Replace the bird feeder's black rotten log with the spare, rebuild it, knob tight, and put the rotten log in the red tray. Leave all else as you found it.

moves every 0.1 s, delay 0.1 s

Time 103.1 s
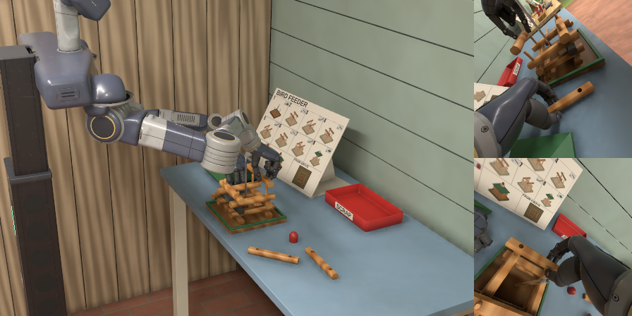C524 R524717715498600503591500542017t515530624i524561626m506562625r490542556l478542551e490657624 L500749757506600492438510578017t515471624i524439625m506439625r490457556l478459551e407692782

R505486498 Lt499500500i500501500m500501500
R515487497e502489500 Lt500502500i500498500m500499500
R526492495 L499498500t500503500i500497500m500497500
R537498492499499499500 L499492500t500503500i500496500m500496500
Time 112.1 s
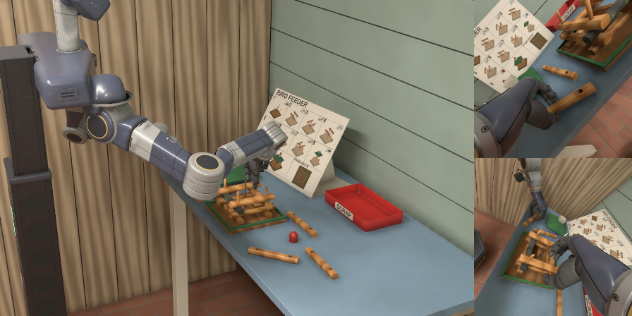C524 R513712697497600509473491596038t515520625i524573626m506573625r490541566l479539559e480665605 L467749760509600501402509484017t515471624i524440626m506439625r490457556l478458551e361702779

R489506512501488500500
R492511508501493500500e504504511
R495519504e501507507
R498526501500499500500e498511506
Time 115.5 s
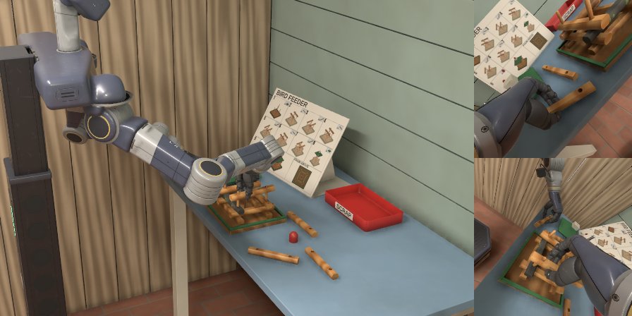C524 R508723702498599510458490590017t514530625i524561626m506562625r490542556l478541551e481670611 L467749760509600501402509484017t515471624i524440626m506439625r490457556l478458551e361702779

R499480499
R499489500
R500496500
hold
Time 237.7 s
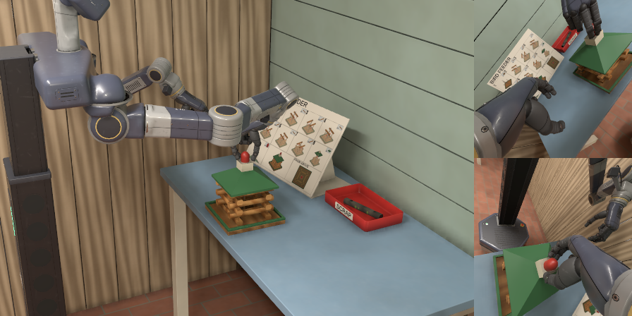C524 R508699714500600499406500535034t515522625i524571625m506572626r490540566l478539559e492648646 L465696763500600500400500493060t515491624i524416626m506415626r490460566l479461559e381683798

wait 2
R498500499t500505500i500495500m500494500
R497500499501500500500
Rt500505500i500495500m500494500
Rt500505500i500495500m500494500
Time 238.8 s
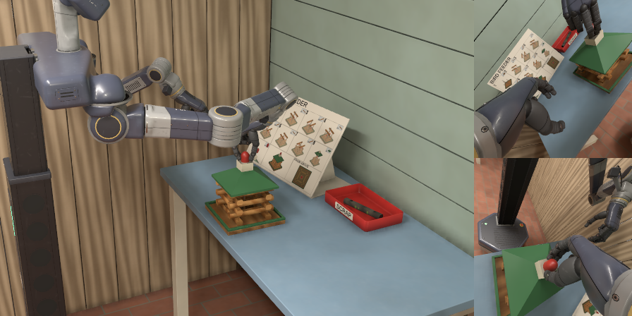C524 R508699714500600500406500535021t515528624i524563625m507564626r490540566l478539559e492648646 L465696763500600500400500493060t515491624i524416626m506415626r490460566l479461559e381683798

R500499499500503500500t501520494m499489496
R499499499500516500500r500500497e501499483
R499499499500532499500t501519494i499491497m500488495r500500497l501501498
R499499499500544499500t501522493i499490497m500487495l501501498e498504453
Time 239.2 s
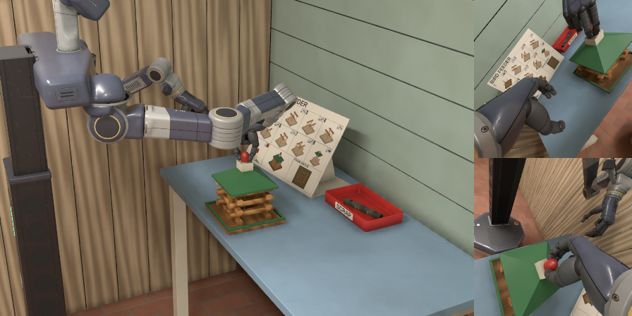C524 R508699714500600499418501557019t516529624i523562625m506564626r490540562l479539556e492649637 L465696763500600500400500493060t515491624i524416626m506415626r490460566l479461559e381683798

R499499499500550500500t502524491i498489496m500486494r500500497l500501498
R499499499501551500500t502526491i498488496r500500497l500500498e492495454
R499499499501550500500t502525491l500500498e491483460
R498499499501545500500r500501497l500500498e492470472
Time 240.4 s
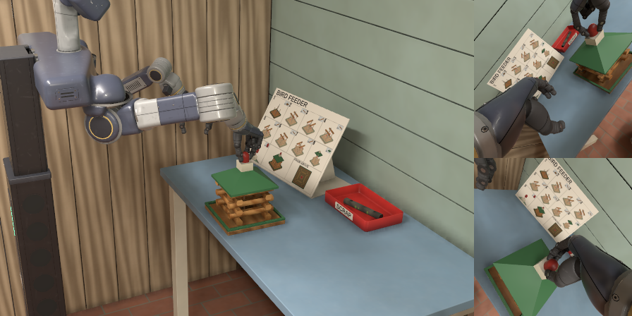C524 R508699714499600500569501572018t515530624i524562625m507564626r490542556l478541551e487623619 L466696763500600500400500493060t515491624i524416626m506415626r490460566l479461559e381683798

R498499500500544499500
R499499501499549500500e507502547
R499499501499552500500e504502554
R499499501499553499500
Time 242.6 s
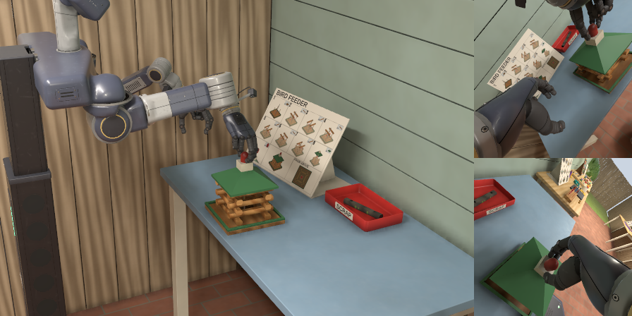C524 R508699715500600500556500417035t515522624i524571625m507572625r490540560l479539555e488630663 L465696763500600500400500493060t515491624i524416626m506415626r490460566l479461559e381683798

R500499498500494500500r500501504l500500502
R500499499500479500500e502492488
R499499499500464500500l500500502
R499499498500455500500r500500502l500500502e504484468
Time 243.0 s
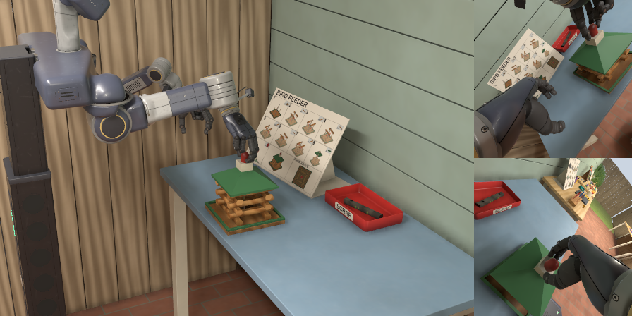C524 R508699716500600500572500431034t515522625i524571626m506571625r490541564l479539557e489627658 L466696763500600500400500493060t515491624i524416626m506415626r490460566l479461559e381683798

R499499498500450500500
R499499498500448500500r500499501e502487455
R499499499501448500500l501500501
R499500499501448500500e497494451
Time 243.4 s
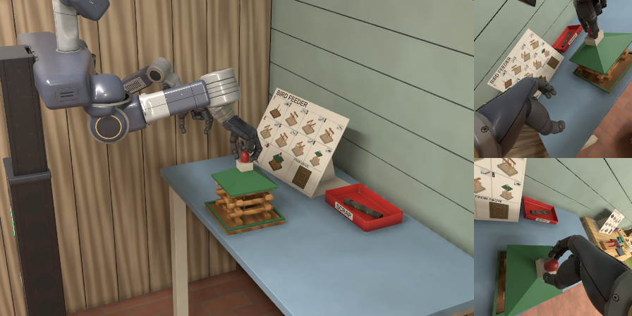C524 R508699715500600499599500490034t515522625i524571626m506571625r490541566l478539559e490622644 L465696763500600500400500493060t515491624i524416626m506415626r490460566l479461559e381683798

R499499499501450500500
R500499498501456500500
R500499499501460501500e495505469
R500499499501463501500
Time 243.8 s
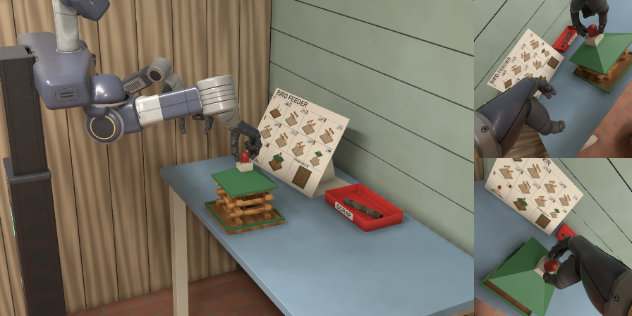C524 R507700715500600499575501566034t515522625i524571626m506571625r490540566l479539560e488621622 L465696763500600500400500493060t515491624i524416626m506415626r490460566l479461559e381683798

R501498500501467500500
R501498500501469500500
R500499499501468500500
R500500499501466500500
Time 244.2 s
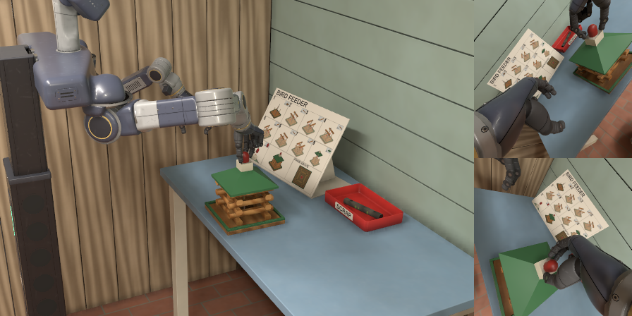C524 R507699715500600499534501594034t515522625i524571626m506571625r490540566l479539560e488631615 L465696763500600500400500493060t515491624i524416626m506415626r490460566l479461559e381683798

R500500499500465500500
R499500499500463499500
R499500500500457499500e507527524
R499500500500451500500
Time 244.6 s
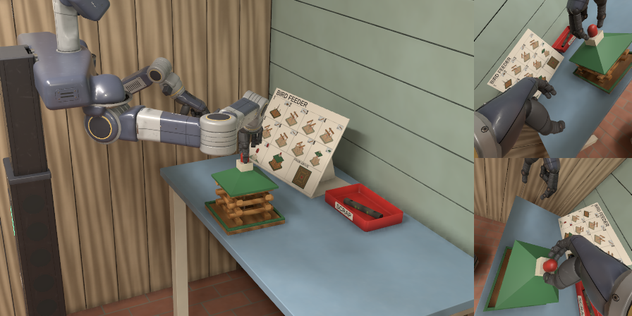C524 R508699715500600500480500598034t515522625i524571626m506571625r490540566l479539560e490646619 L466696763500600500400500493060t515491624i524416626m506415626r490460566l479461559e381683798

R499500500500448500500e509508548
R499500500500449500500
R500499500500454499500
R499499499499464499500e500494545
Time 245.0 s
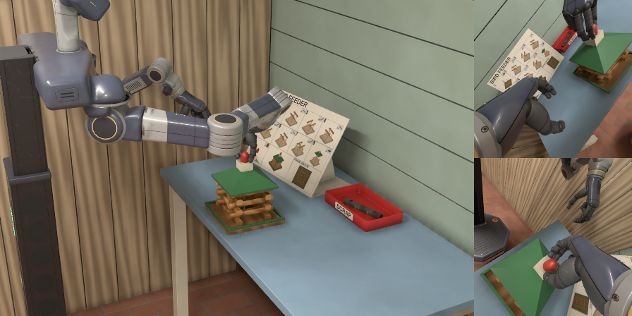C524 R508699715499600501423499564034t515522625i524571626m506571625r490540566l479539560e492649634 L466696763500600500400500493060t515491624i524416626m506415626r490460566l479461559e381683798

R499499499499480499500
hold
hold
R500499498
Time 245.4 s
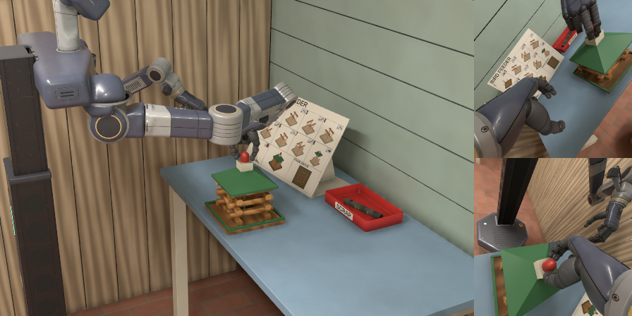C524 R508699715500600501406499535034t515522625i524571626m506571625r490540566l479539560e492647646 L465696763500600500400500493060t515491624i524416626m506415626r490460566l479461559e381683798

hold
Rt500503500i500497500m500498500
R499500498t500506500i500494500m500495500
R499500497t500506500i500494500
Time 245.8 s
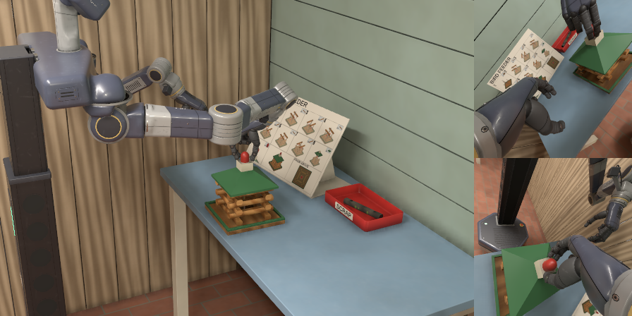C524 R508699715500600500406500535029t515525625i524569626m506569625r490540566l479539560e492647646 L465696763500600500400500493060t515491624i524416626m506415626r490460566l479461559e381683798

R500500497t500506500i500494500m500495500
Rt500505500i500494500m500495500
Rt500501499i500498499m500499499
Rt501511497i499494498m500495498r500500499l500500499
Rt502521493i498490496m500491496r500500497l500500497
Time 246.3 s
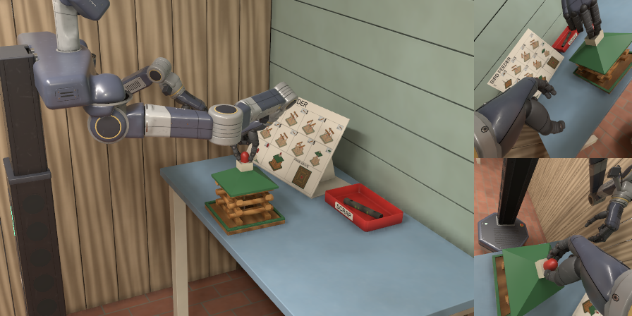C524 R508699714500600500406500535022t515528625i524565626m506566625r490540566l479539560e492647646 L465696763500600500400500493060t515491624i524416626m506415626r490460566l479461559e381683798

Rt503526491i498487496m500488495
Rt502524491i498487496r500500497l501500497
Ri498486496m500487495r500500497l501501497
R498499499499511500500
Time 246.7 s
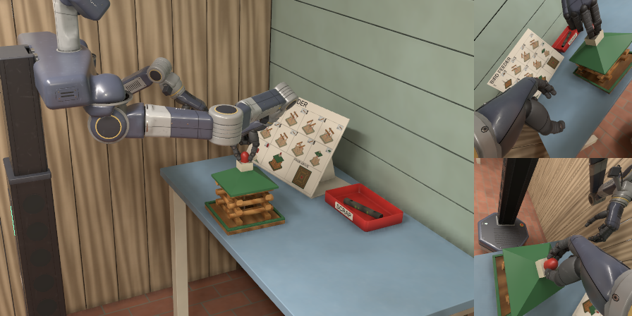C524 R508699714500600500406500535019t515531624i524564625m506565625r490540563l479539556e492647646 L466696763500600500400500493060t515491624i524416626m506415626r490460566l479461559e381683798

R498499499499527500500r500500497l500500498e500503470
R499499498500540499500t503524491r500500497l500500498
R499499498501548499500e496500449
R499499499501551499500
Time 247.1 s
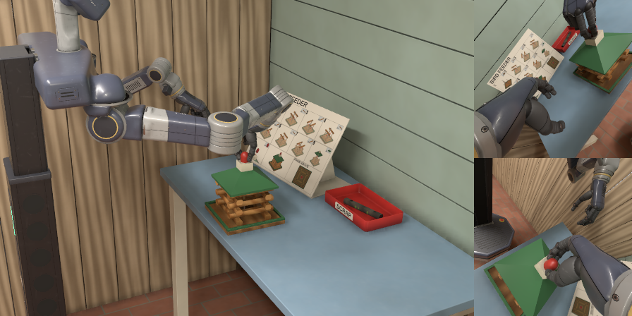C524 R508700714500600499439501579018t514531624i525563625m507565625r490540559l479540553e492648628 L465696763500600500400500493060t515491624i524416626m506415626r490460566l479461559e381683798

R499499499500551499500t504524491m499488495r500501498l500501499e491486458
R499499500501547500500e492474470
R499499500501541500500e494464484
R499499500500537499500r499501499l500501499
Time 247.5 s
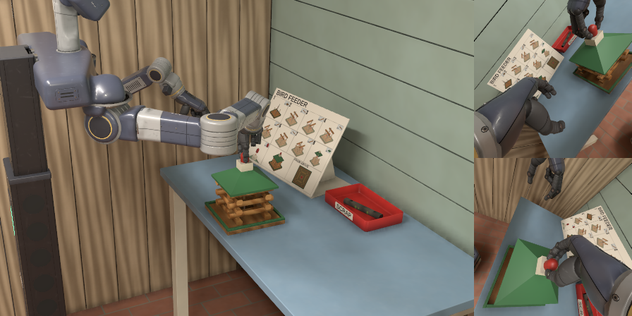C524 R508700714500600499497501600018t515531624i525563626m506565625r490541557l479541552e489642616 L466696763500600500400500493060t515491624i524416626m506415626r490460566l479461559e381683798

R499499500500534499500e495455505
R499499500500532500500
R498499500500531501500t504524491r500502499e499480511
R498499500500533500500e504503510
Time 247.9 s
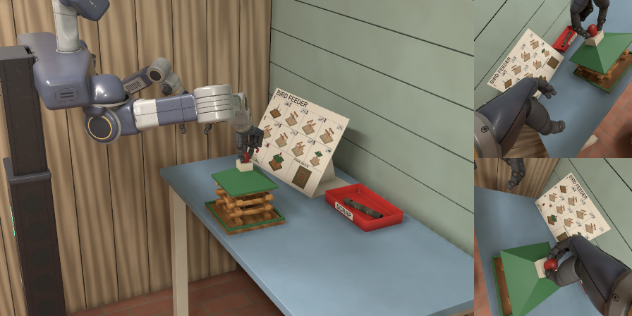C524 R507700714500600499551501586018t515531624i525563626m506565625r490542556l478542551e487622618 L465696763500600500400500493060t515491624i524416626m506415626r490460566l479461559e381683798

R499499500500538500500
R499499500500541500500
R499499500500541500500
R499499500500539500500
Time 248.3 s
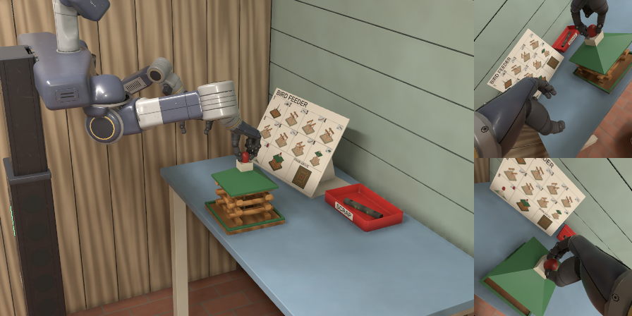C524 R507699715500600500586500551018t515531624i525563626m506565625r490543556l478542551e489623624 L466696763500600500400500493060t515491624i524416626m506415626r490460566l479461559e381683798

R500499500499535500500e504500536
R500499500499531500500
R500499499499529500500
R500499499500529500500t507525491i497487495e500503530
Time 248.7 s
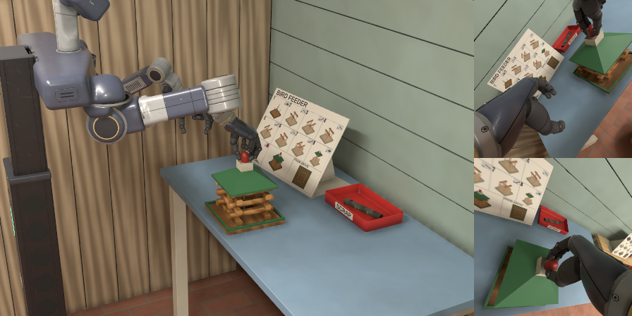C524 R507699715500600500600500503018t513531624i525563625m506565625r490543556l478542551e490624638 L465696763500600500400500493060t515491624i524416626m506415626r490460566l479461559e381683798

R500499499500529500500
R500499499499529500500
R499499499499529500500
R499499499500529500500e497507524
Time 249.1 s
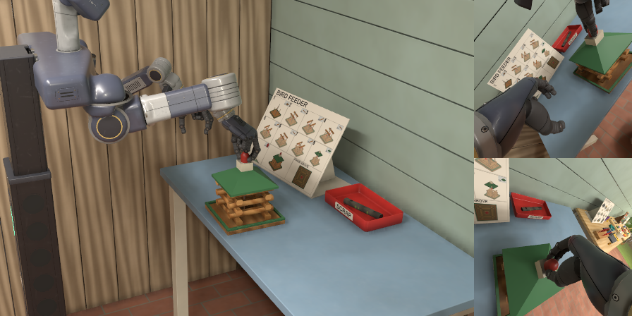C524 R508699715501600499590499455018t513531624i525562625m506565625r490543556l478542551e490627653 L465696763500600500400500493060t515491624i524416626m506415626r490460566l479461559e381683798

R500499498500529500500t509525491
R499499498500526500500
R499499498500516500500
R499499498500506500500t511525490
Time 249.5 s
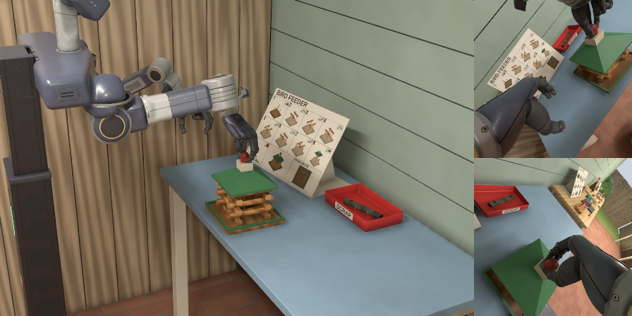C524 R508700715500600499570499428018t512531624i525563625m506565625r490543556l478542551e489630659 L465696763500600500400500493060t515491624i524416626m506415626r490460566l479461559e381683798

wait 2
Rt506513497i498493498m500494498
Rt499500500i500499500m500499500
Rt500498500i500501500m500501500
R499499499t500498500i500503500m500503500
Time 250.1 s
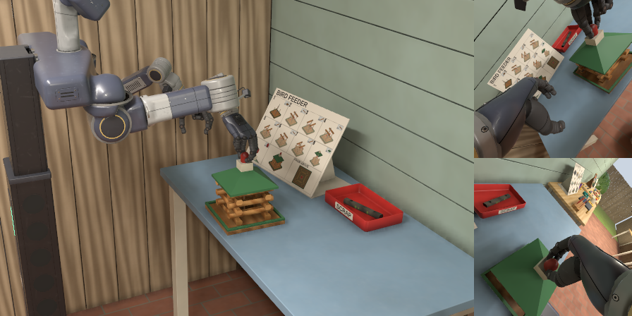C524 R508699715501600499568499427021t512529624i525564626m506565625r490543556l478542551e489631660 L465696763500600500400500493060t515491624i524416626m506415626r490460566l479461559e381683798

Rt501497500i500504500m500504500
Rt501492500i499508500m500508500r500499502l500499501
Rt502484500i499515500m500515500r500497503l501497503
Rt502484500i499516500m500515500r500498506l501498505
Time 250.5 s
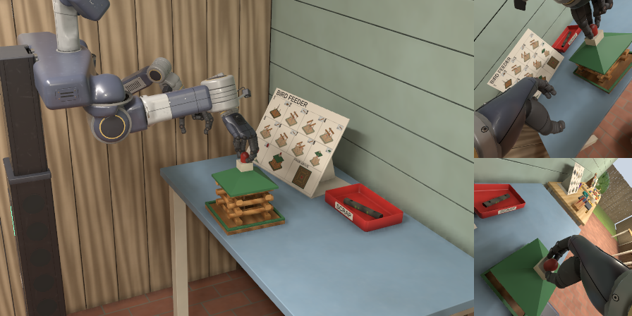C524 R508699715500600499568499426029t512525624i525568626m506570625r490543556l478541551e489631660 L465696763500600500400500493060t515491624i524416626m506415626r490460566l479461559e381683798

Rm500510500r500499504l500499503
Rt501495500l500500502
Rr500500502l500500502
hold
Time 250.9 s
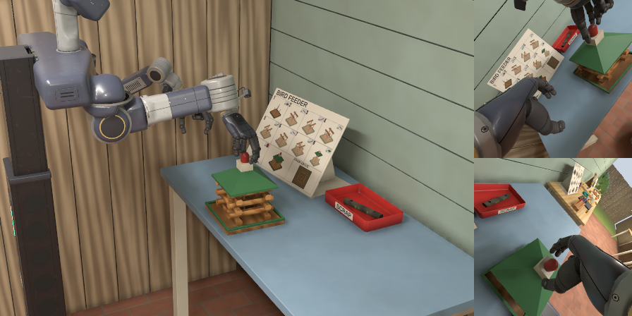C524 R508699715500600499568499426060t514509624i524584626m506584625r490540562l478539556e489631660 L465696763500600500400500493060t515491624i524416626m506415626r490460566l479461559e381683798

Rr500500502
Rr500500502l501500502
R499498499500499500500r500500502
R499494499500496500500r500500502
R499489499500491500500l500500501
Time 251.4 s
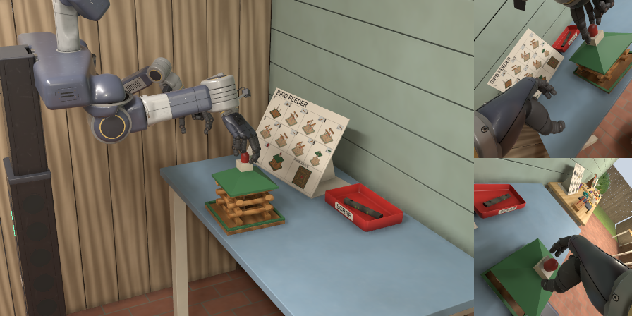C524 R508698715500600499570499428060t515509624i524584626m506584625r490540565l479539559e489630660 L465696763500600500400500493060t515491624i524416626m506415626r490460566l479461559e381683798

R499485498500487500500r500500501
R500480497500486500500e499482488
R500474497501489500500
R500475494501492500500
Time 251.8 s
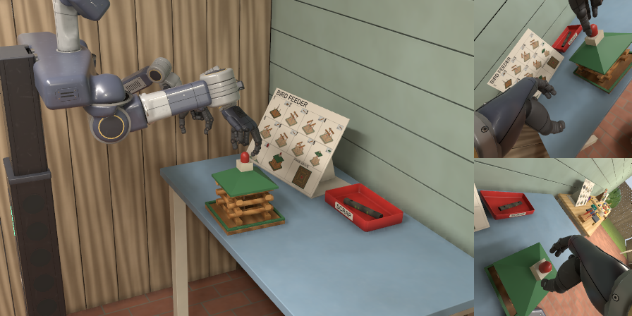C524 R508691715500600499581499441060t515509624i524584626m506584625r490540566l479539559e489625656 L465696763500600500400500493060t515491624i524416626m506415626r490460566l479461559e381683798

R500481490500493500500
R501489484500490500500
R502495479500486500500
R502500474500483500500
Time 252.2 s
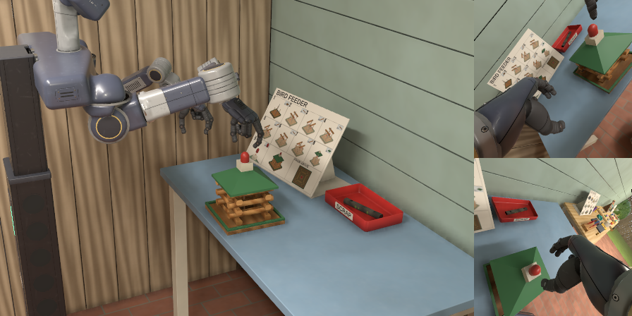C524 R509684709501600500590499456060t515509624i524584626m506584625r490540566l479539559e489619644 L465696763500600500400500493060t515491624i524416626m506415626r490460566l479461559e381683798

R501504470500482500500
R501506469500482500500e498507453
R502506469500482500500e496513451
R502506470500482501500e494521449
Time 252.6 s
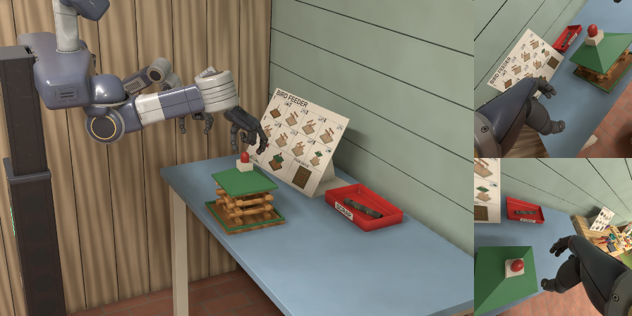C524 R509686697501600499598499479060t515509624i524584626m506584625r490540566l479539559e488619629 L465696763500600500400500493060t515491624i524416626m506415626r490460566l479461559e381683798

R502506469500482500500e489522448
R502506469501481500500e484527449
R502506469501481500500e478523450
R502506469500482500500
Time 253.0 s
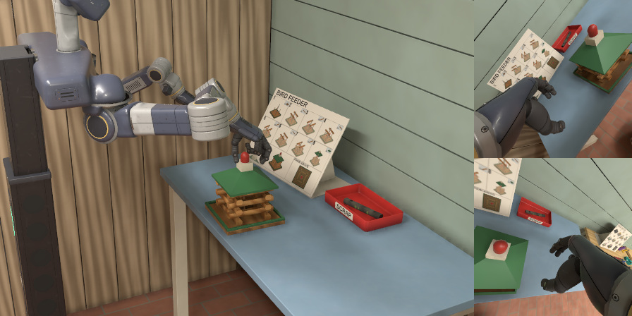C524 R511690682500600500599500511060t515509624i524584626m506584625r490540566l479539559e481631600 L466696763500600500400500493060t515491624i524416626m506415626r490460566l479461559e381683798

R502506470500482500500
R502505470500481500500
R502506470500481500500
R502506470500482500500e465506469
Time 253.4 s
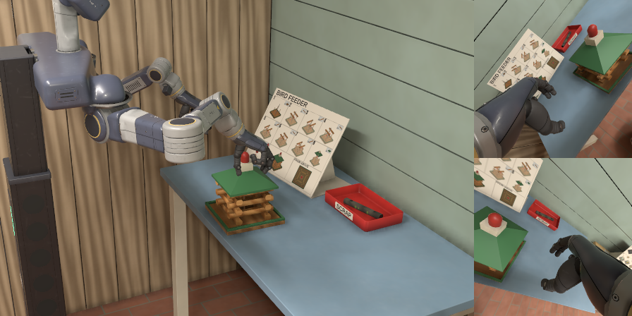C524 R512692671500600500594500535060t515509624i524584626m506584625r490540566l479539559e470634586 L466696763500600500400500493060t515491624i524416626m506415626r490460566l479461559e381683798

R502506469500482500500e466503475
R501506470500482500500
R501506472500483500500
R501504477500485500500
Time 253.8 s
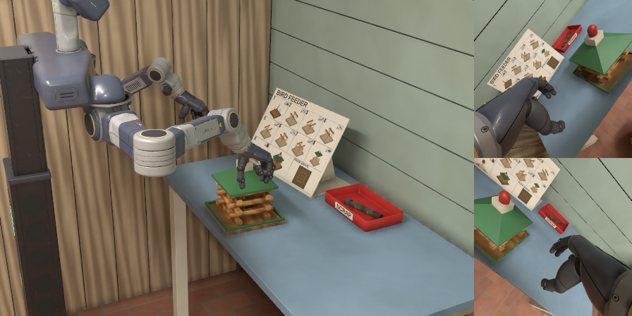C524 R513695656500600500579500561060t515509624i524584626m506584625r490540566l479539559e452638573 L466696763500600500400500493060t515491624i524416626m506415626r490460566l479461559e381683798

R501502484500489500500
R501501490500494499500
hold
hold
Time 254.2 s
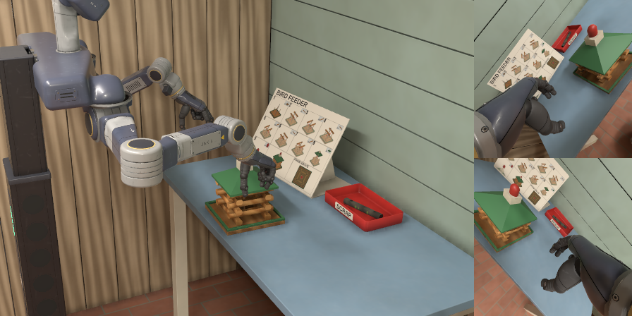C524 R514696651500600500572499569060t515509624i524584626m506584625r490540566l479539559e448641571 L466696762500600500400500493060t515491624i524416626m506415626r490460566l479461559e382683798

hold
hold
hold
R498499500
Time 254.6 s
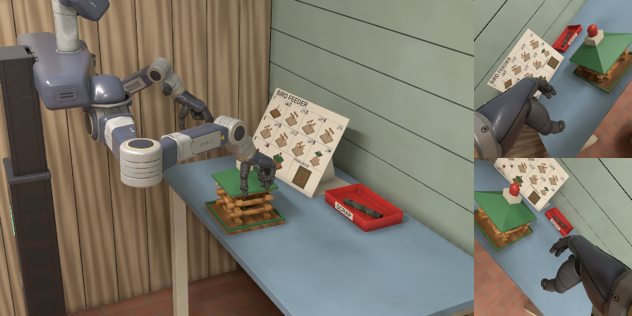C524 R514696651500600500572500569060t515509624i524584626m506584625r490540566l479539559e448641571 L466696763500600500400500493060t515491624i524416626m506415626r490460566l479461559e382683798

hold
hold
hold
hold
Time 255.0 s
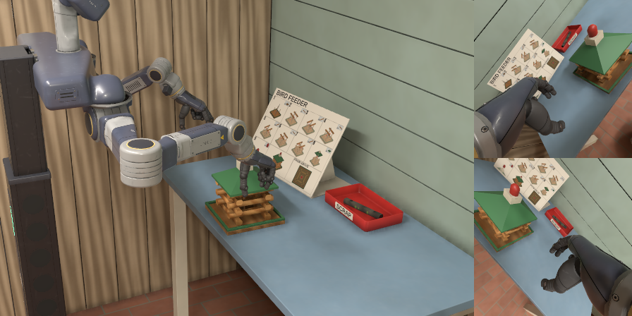C524 R514696651500600500572500569060t515509624i524584626m506584625r490540566l479539559e448641571 L466696763500600500400500493060t515491624i524416626m506415626r490460566l479461559e382683798

done
